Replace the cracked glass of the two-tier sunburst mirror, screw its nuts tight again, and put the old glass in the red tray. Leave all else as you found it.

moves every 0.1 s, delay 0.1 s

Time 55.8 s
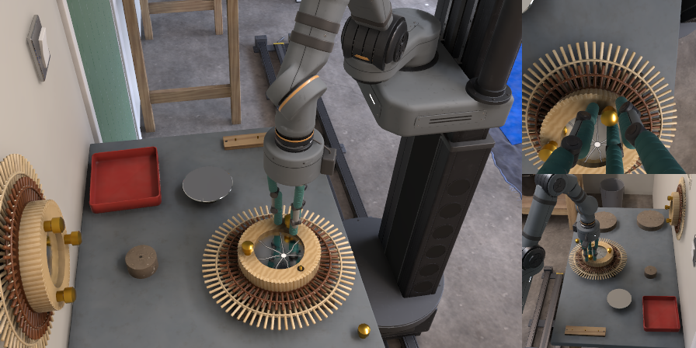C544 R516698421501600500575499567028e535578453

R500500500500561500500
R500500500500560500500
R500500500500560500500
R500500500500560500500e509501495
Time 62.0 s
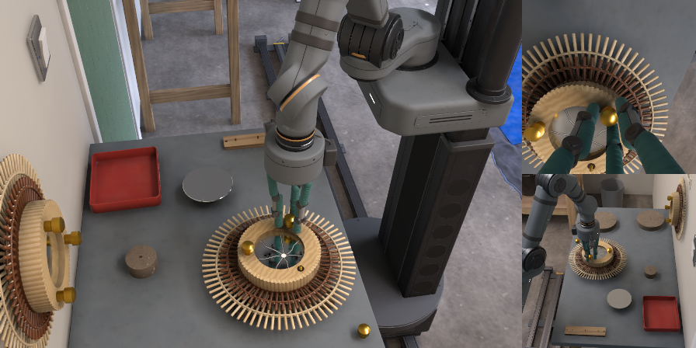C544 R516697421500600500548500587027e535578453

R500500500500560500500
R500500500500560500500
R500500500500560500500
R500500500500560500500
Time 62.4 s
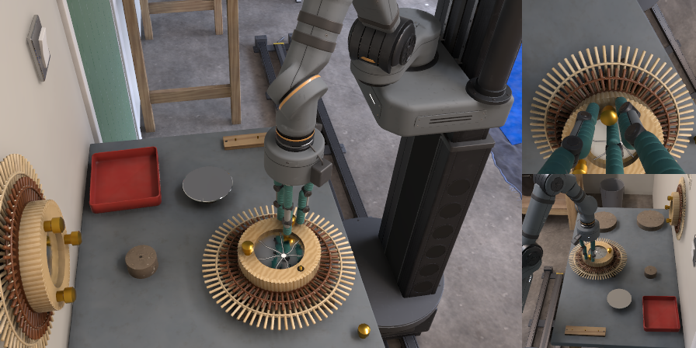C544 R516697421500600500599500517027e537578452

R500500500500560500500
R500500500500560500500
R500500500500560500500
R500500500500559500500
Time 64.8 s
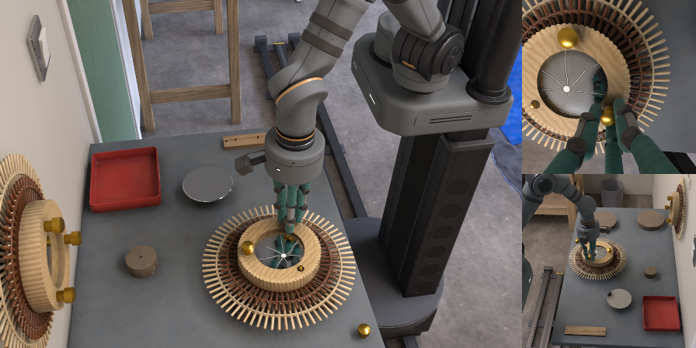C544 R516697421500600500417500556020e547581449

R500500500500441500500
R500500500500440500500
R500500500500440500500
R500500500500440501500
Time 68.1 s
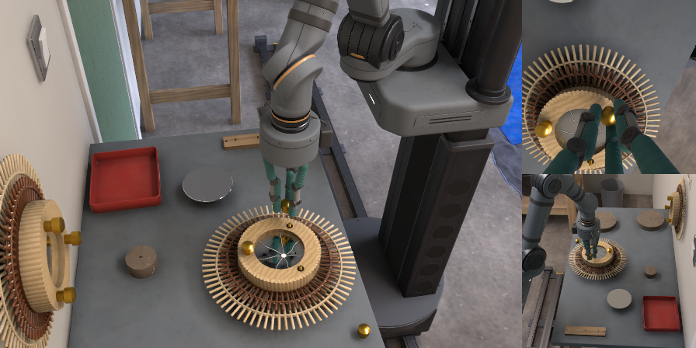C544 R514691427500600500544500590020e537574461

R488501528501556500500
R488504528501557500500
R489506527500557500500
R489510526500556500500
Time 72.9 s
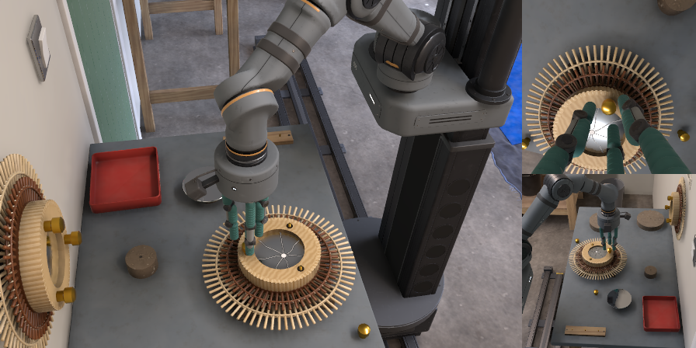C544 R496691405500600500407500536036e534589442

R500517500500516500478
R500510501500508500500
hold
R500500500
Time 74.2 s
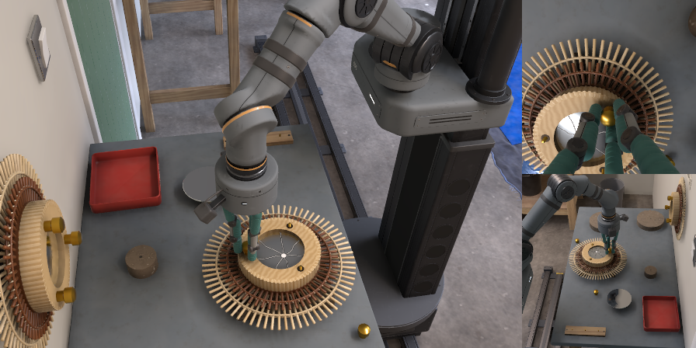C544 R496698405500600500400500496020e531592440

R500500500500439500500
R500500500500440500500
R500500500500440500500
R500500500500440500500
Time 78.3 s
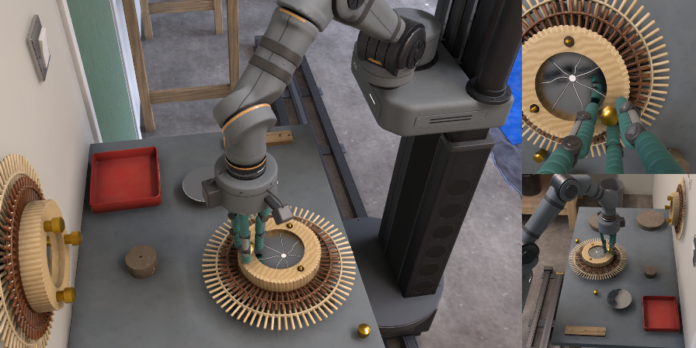C544 R496698405500600500478500403028e528590442

R500500500500560500500
R500500500500560500500
R500500500501559500500
R500500500501559500500
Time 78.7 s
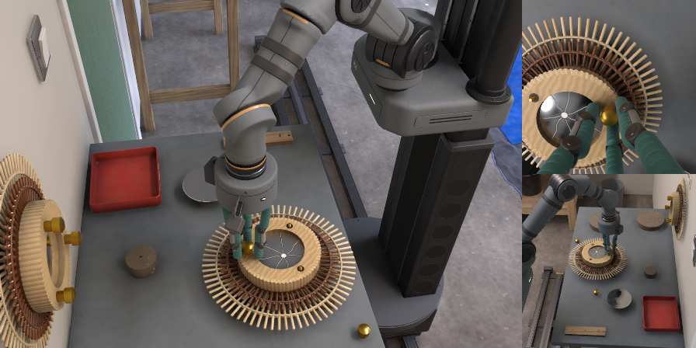C544 R496698406500600500410500457028e530591441

R500500500500560500500e509505498
R500500500500560501500
R501499500500555501486
R500500500500535500500
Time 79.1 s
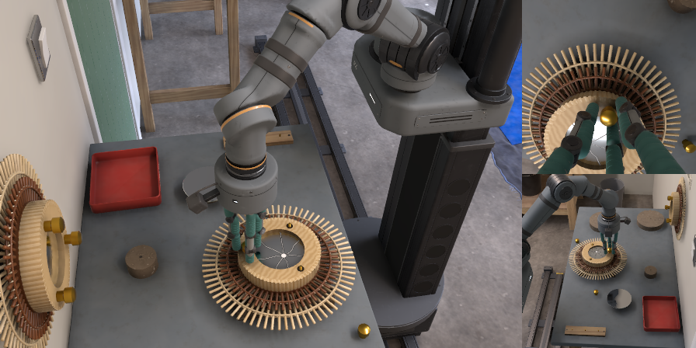C544 R497698405500600500410500543028e532593440

hold
hold
hold
R500500500501500500491
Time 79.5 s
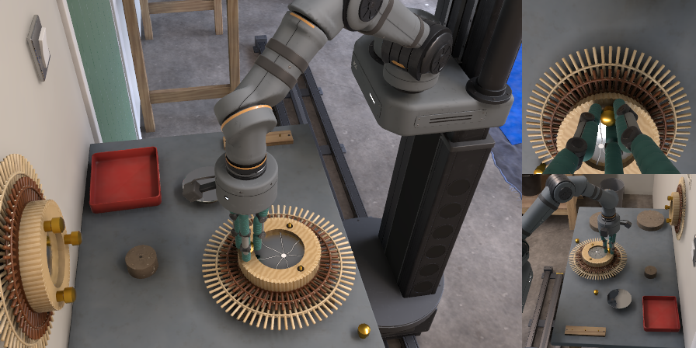C544 R496698405500600500420500561020e533593440

hold
hold
R500500500500475500500
R500500500500450500500
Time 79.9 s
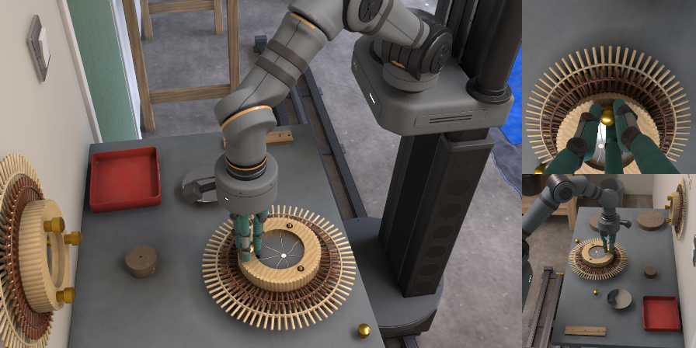C544 R496698405500600500418500557020e533593440

R500500500500441500500
R500500500500440500500
R500500500500440500500
R500500500500440500500
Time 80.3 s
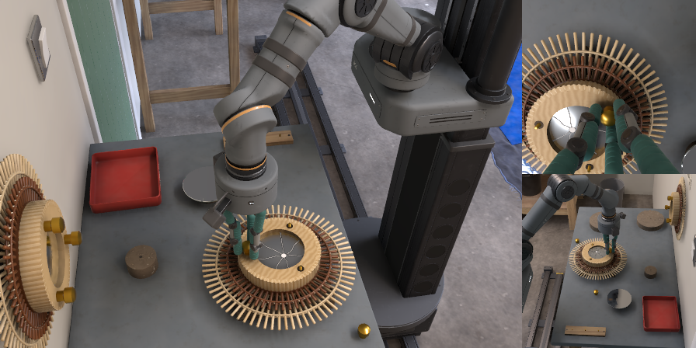C544 R496698405500600500404500473020e531592440

R500500500500441500500
R500500500500439500500
R500500500500440500500
R500500500500440500500
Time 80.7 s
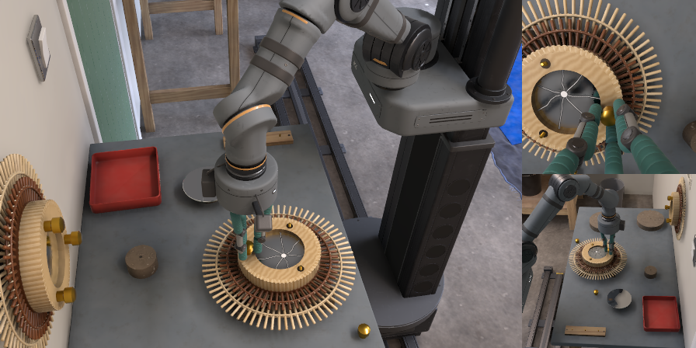C544 R496698405500600500461500408020e529590441

R500500500500441500500
R500500500500440500500
R500500500500440500500
R500500500500440500500
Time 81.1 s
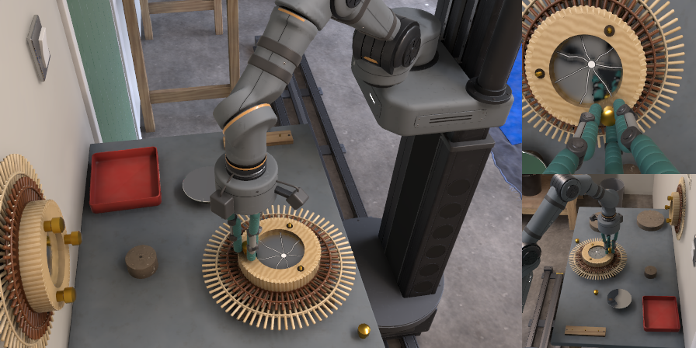C544 R496698405500600500537500407020e527589442

R500500500500441500500
R500500500500440500500
R500500500500440500500
R500500500500440500500
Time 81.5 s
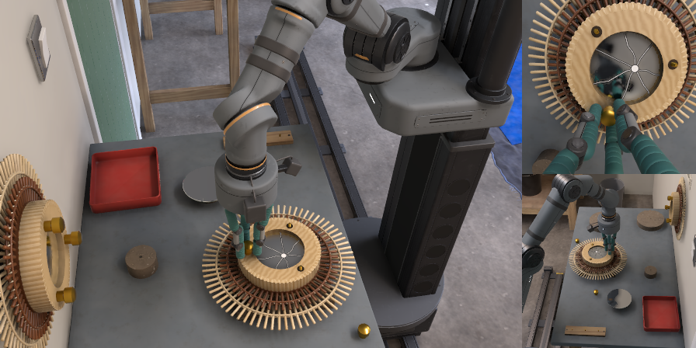C544 R496698405500600500598500482020e525589444

R500500500500440500500
R500500500500441500500
R500500500500440500500
R500500500500441500500e500501501
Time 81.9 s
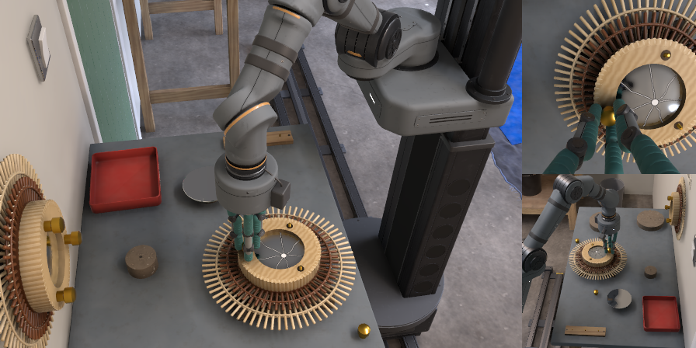C544 R496698405500600500576500565020e523589445

R500500500500439500500
R500500500500443500510
R500500500500465500508
R500500500500487500500
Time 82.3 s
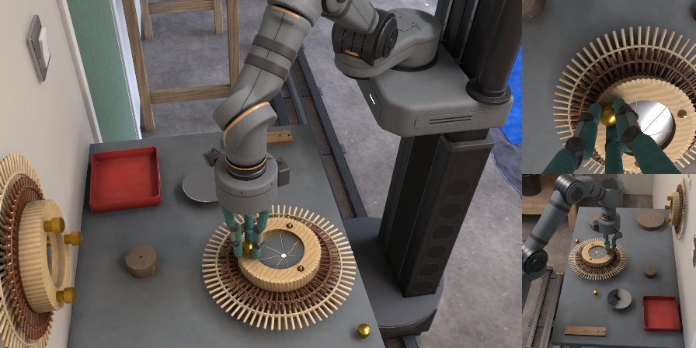C544 R496698406500600500503500600024e523590446

hold
hold
hold
R499500500500525500500
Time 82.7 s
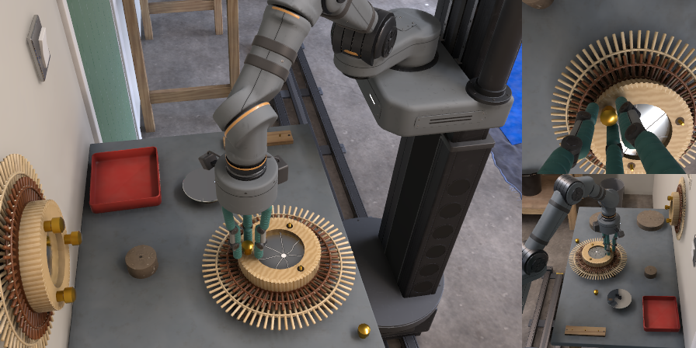C544 R496698405500600500498500600028e522590446

R500500500500550500500
R501500500500559500500
R501500500500560500500
R500500500500560500500
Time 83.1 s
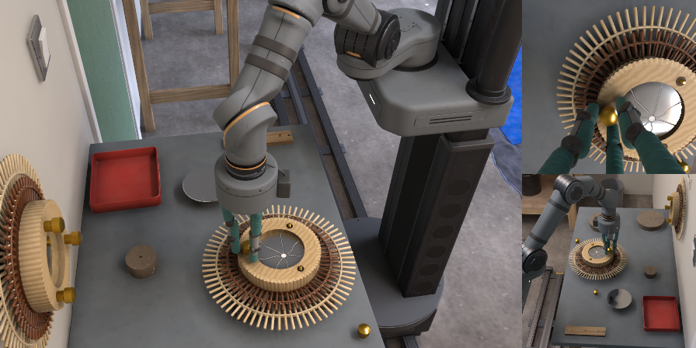C544 R496698405500600500562500578028e523590445

R500500500500560500500
R500500500500559500500
R500500500500560500500
R500500500500560500500
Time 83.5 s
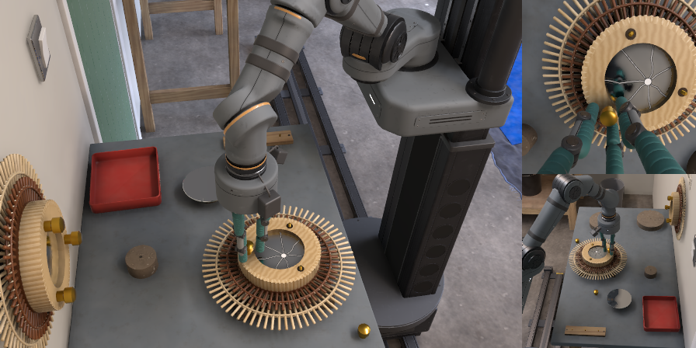C544 R496698405500600500600500500028e524589444

R500500500500560500500
R500500500500560500500
R500500500500560500500
R500500500500560500500e507501495
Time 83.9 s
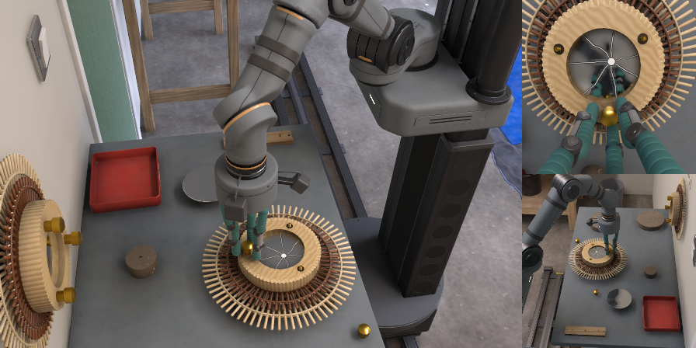C544 R496698405500600500562500422028e526589443

R500500500500560500500
R501500500500560500500
R500500500500560500500
R499500500500559500500
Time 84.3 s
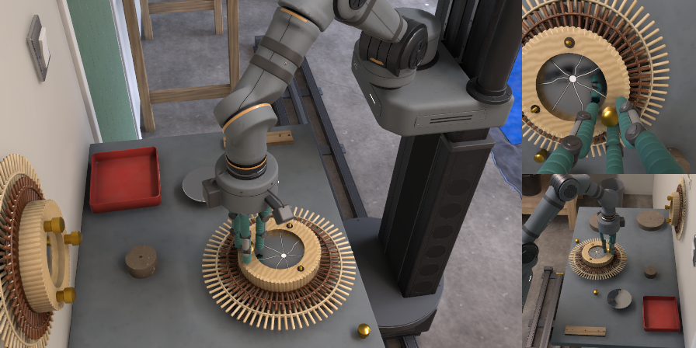C544 R497698405500600500478500403028e528590442

R500500500500560500500
R500500500501560500500
R500500500501560500500
R500500500500560501500
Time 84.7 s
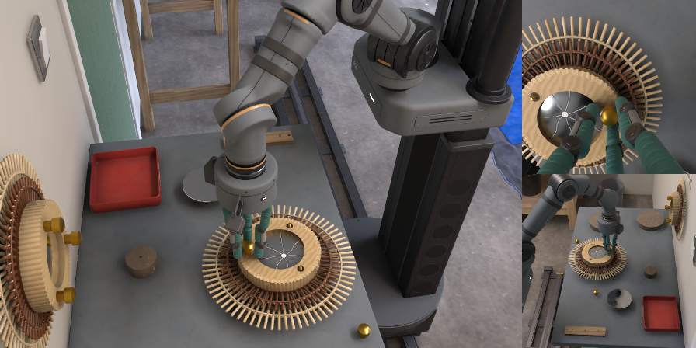C544 R496698405500600500410500457028e530591441

R500500500500559501500
R500500500500559500500
R500500500500556500486
R500500500500535500500
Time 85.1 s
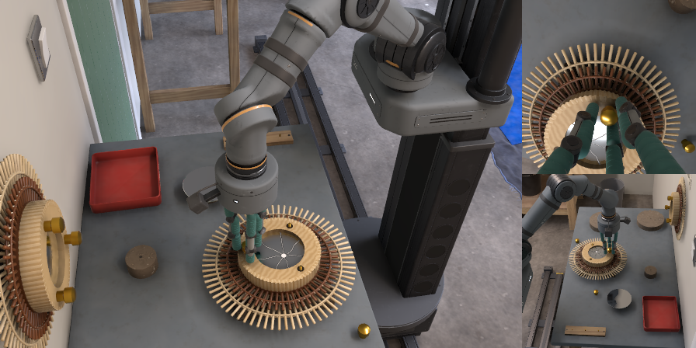C544 R496698405500600500410500543028e532592440

R500500500500513500500
hold
hold
hold
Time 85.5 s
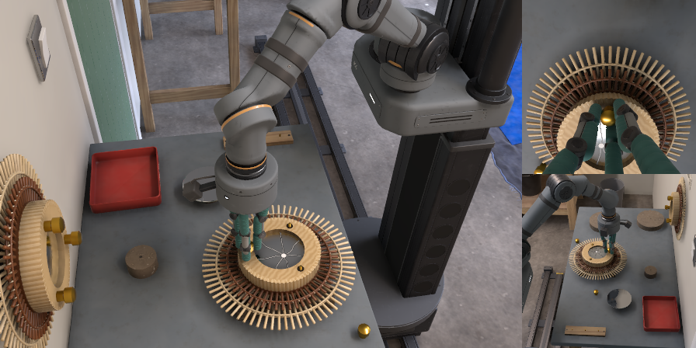C544 R496698405500600500421500561020e532592440

R500500500500499500492
hold
hold
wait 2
R500500500500476500500
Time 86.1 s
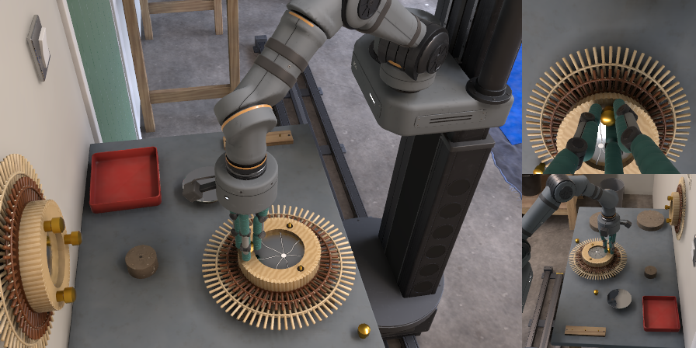C544 R496698405500600500420500560020e532592440

R500500500500451500500
R500500500500441500500
R500500500500440500500
R500500500500441500500e499499501
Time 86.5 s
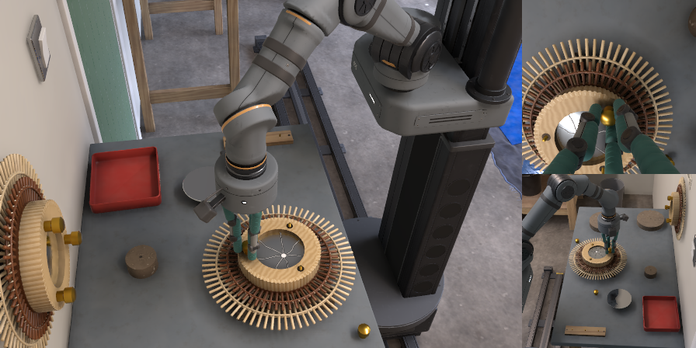C544 R496698405500600500400500496020e531591440

R500500500500440500500
R500500500500440501500
R500500500500440500500
R500500500500439500500
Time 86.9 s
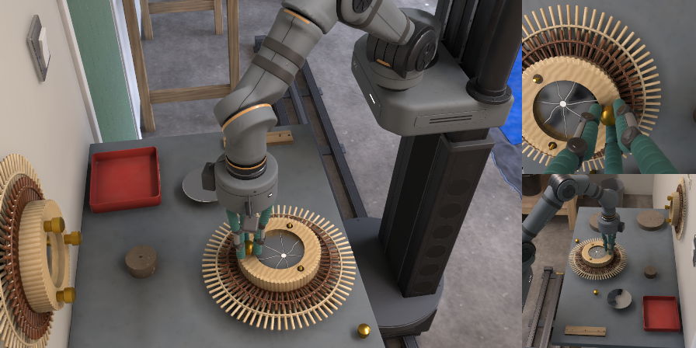C544 R496698405500600500441500419020e530591441

R500500500500440500500
R500500500500440500500
R500500500500440500500
R500500500500441500500
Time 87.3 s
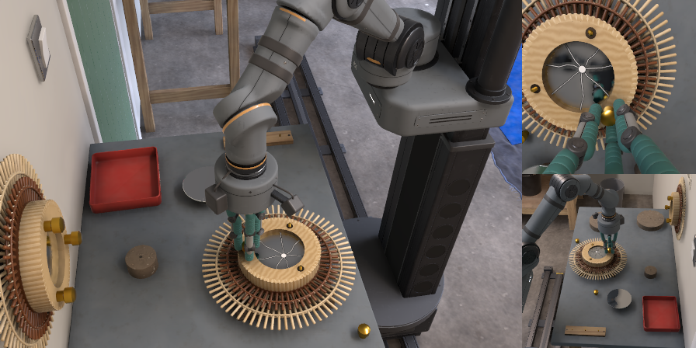C544 R496698405500600500526500403020e528589442

R500500500500440500500
R500500500500439500500
R500500500500439500500
R500500500500440500500
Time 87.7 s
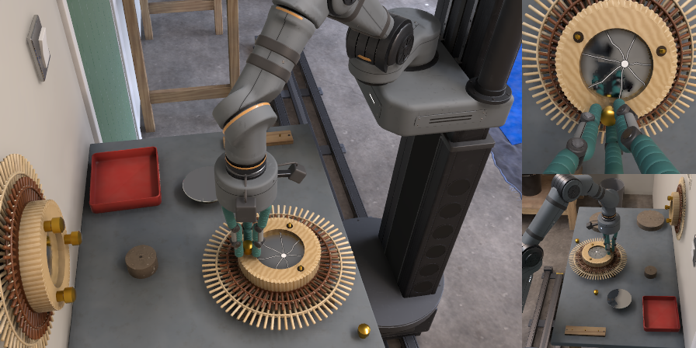C544 R496698405500600500592500461020e526589443

R500500500500441500500
R500500500500441500500
R500500500500440500500
R500500500500440500500
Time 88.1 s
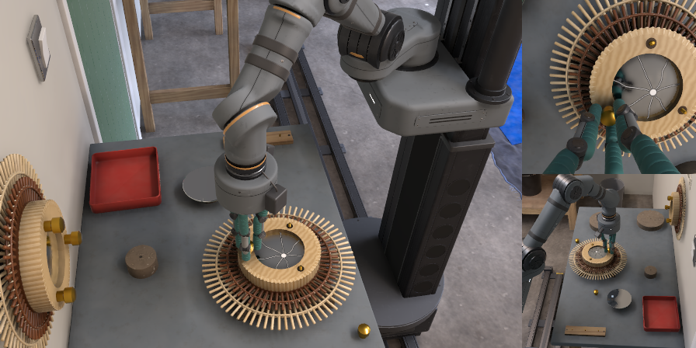C544 R496698405500600500588500547020e524589445

R500500500500440500500
R500500500500440500500
R500500500500444500510
R500500500500465500508
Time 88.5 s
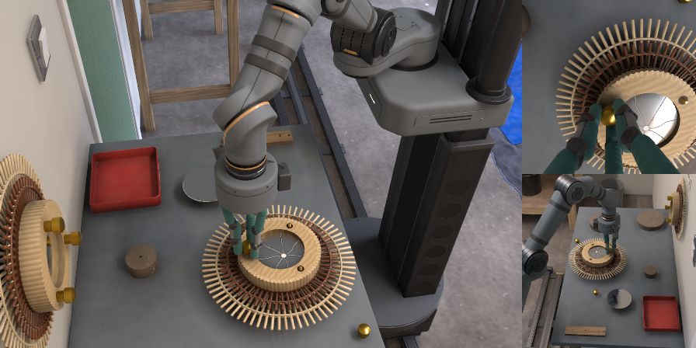C544 R496698406500600500519500598020e522590446

hold
R500500500500498500500
hold
hold
R500500500500525500500e504498497
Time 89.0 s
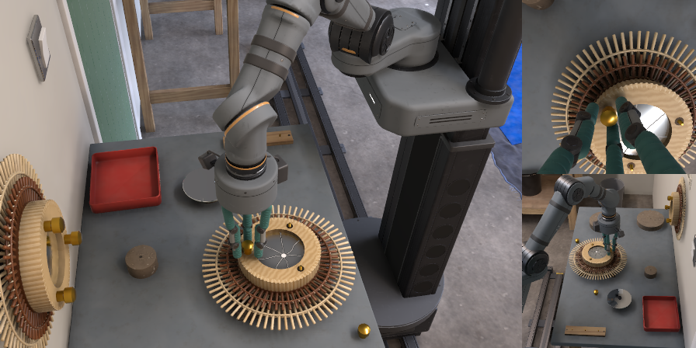C544 R496698406500600501498499600028e522590447

R500500500500550500500
R501500499500560500500
R500500500500560500500
R499500501500560500500
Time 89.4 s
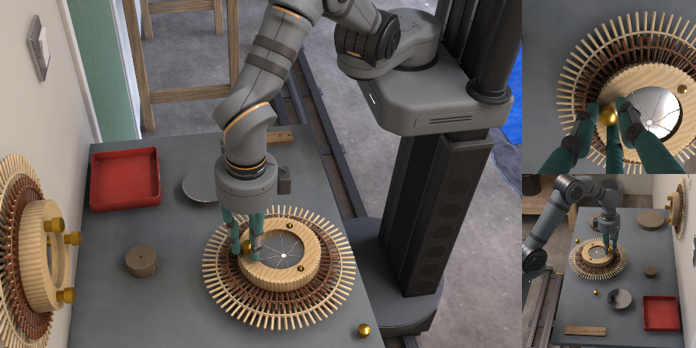C544 R497698405500600500554500584028e523589445

R500500500500560500500
R501500500500560500500
R500500500500560500500
R499500500500560500500
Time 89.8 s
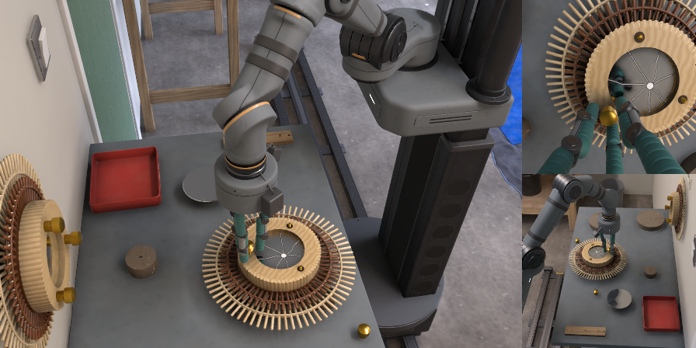C544 R497698405500600500599500510028e524589444

R499500500500560500500
R500500500500560500500
R501500500500560500500
R500500500500561500500
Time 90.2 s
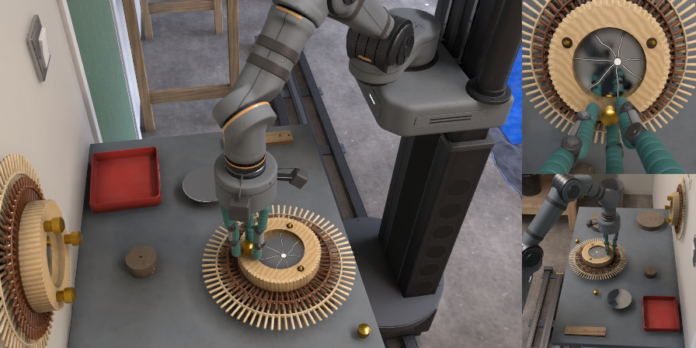C544 R496698406500600500571499429028e526589443

R500500500500560500500
R500500500500559500500
R500500500500560500500e508504495
R500500500500560500500
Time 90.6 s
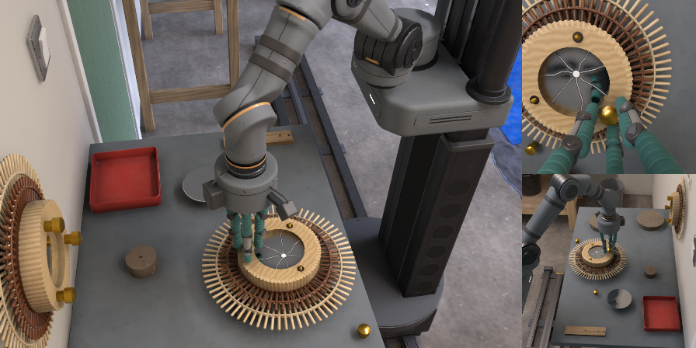C544 R496698406500600499489499401028e528589442

R501500500501559500500
R500500500501560500500
R499500500500560500500
R500500500500560501500
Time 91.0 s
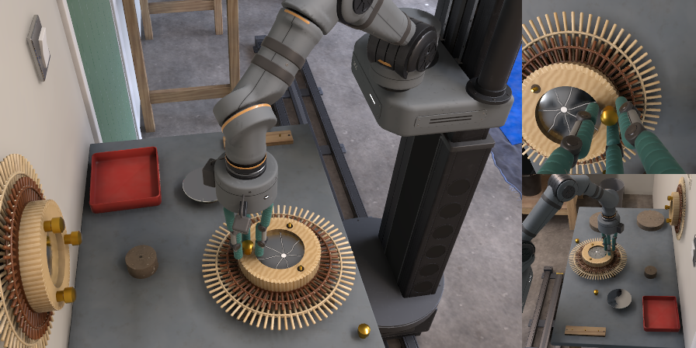C544 R496698405500600500422500438028e530591441

R500500500500561501500
R500500500500560500500
R500500500500556500486
R500500500500534500500
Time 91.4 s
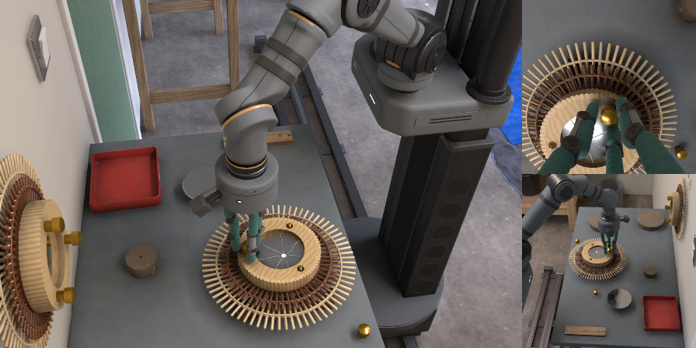C544 R496698406500600500406500534028e532592440

R501500500500512500500
hold
hold
R500500500
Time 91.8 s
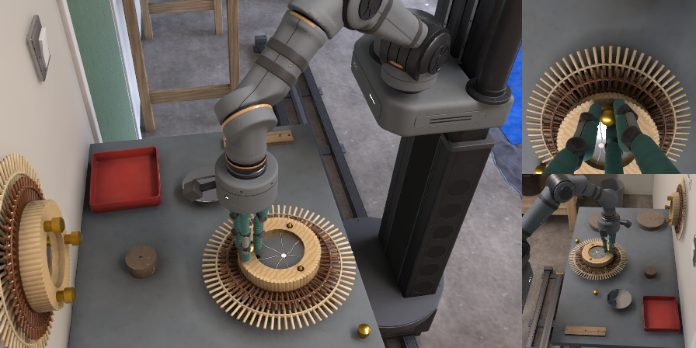C544 R496698405500600500420500561020e533593440

R500500500500500500492
hold
hold
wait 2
R500500500500475500500
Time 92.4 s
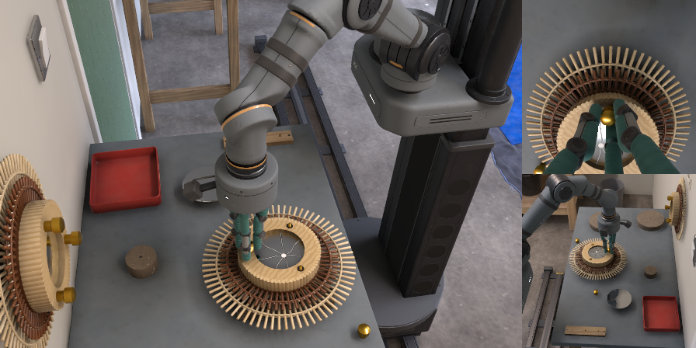C544 R496698405500600500420500561020e533593440

R500500500500450500500
R500500500500441500500
R500500500500441500500
R500500500500440500500
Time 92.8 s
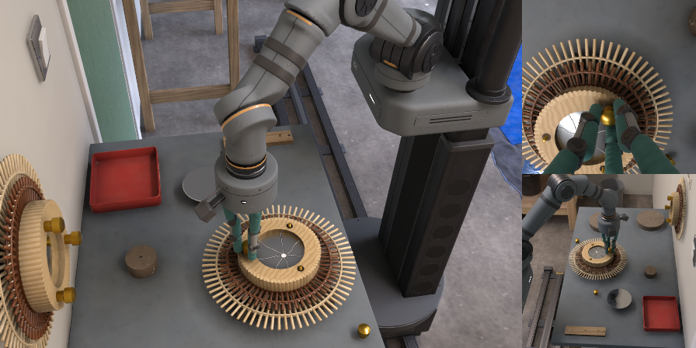C544 R496698405500600500400500496020e531592440

R500500500500440501500
R500500500500441501500
R500500500500440500500
R500500500500440500500
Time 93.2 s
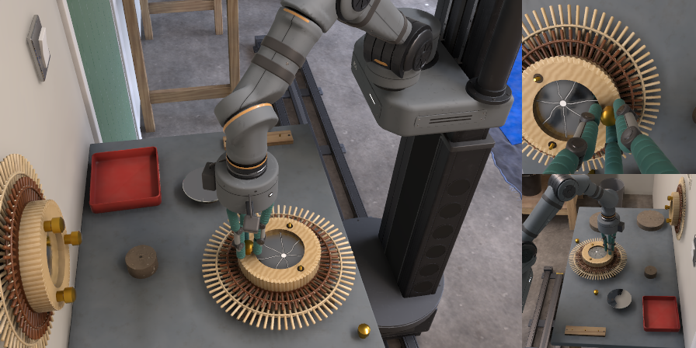C544 R496698405500600500441500419020e530590441

R500500500500440500500
R500500500500441500500
R500500500500440500500
R500500500500440500500
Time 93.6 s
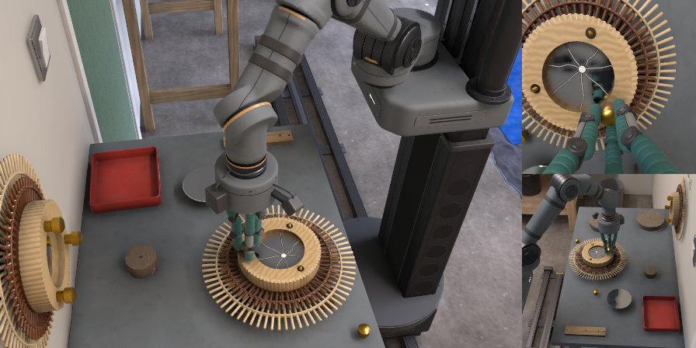C544 R496698405500600500527500404020e527589442

R500500500500441500500
R500500500500440500500e499500500
R500500500500440501500
R500500500500440501500
